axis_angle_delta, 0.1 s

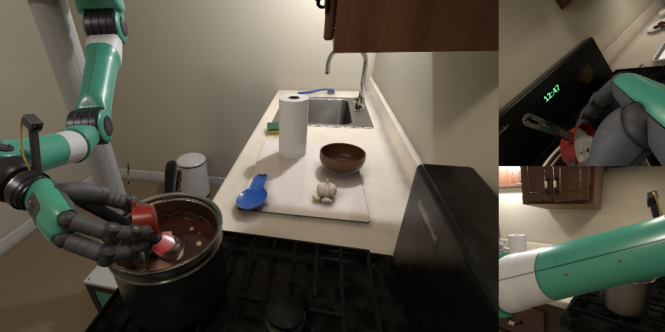R 564 -658 1156, 78 45 -43, 50 -86 0, 48, tips 22 22 153, 30 90 155, 6 91 154. Camera 832 -959 1445, -23 85 -48, 97 24 -5

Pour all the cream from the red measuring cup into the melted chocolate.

position: -0.4 -0.3 0.2; rotation: 0.50 -0.87 0.00 9.2; gripper: 3.3; thumb: 0.0 1.2 -0.2; index: 0.0 -0.7 -0.1; middle: 0.0 -0.5 -0.1
